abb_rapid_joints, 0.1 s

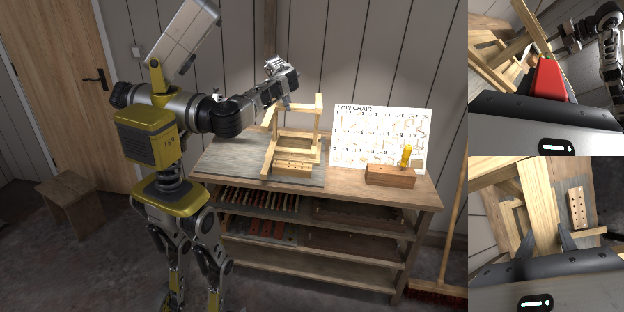R joints 99 16 -104 54 -96 93 112, 603 -203 1052, 11 -35 -93, -96 -26 -1, 44. L joints 46 36 -54 81 -37 40 -43, 541 33 1042, 27 -96 -2, -67 -20 71, 42. Torso joints 471. Base. Camera -650 -687 1620, 71 46 -53, 51 -86 -4
T_ROB_R: MoveAbsJ [98.9,16.2,-104.4,54.4,-96.3,92.7,111.7], vmax, fine, tool0;
T_ROB_R: g_MoveTo 44.3;
T_ROB_L: MoveAbsJ [45.5,35.5,-54.0,81.4,-37.1,40.0,-43.1], vmax, fine, tool0;
T_ROB_L: g_MoveTo 41.8;
Set_torso [470.8];
Set_base [0.0,0.0,0.0];

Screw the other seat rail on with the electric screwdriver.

T_ROB_R: MoveAbsJ [98.9,15.5,-103.7,54.6,-95.0,92.9,111.0], vmax, fine, tool0;
T_ROB_R: g_MoveTo 34.3;
T_ROB_L: MoveAbsJ [46.0,34.1,-54.5,81.4,-37.7,39.0,-43.4], vmax, fine, tool0;
T_ROB_L: g_MoveTo 31.8;
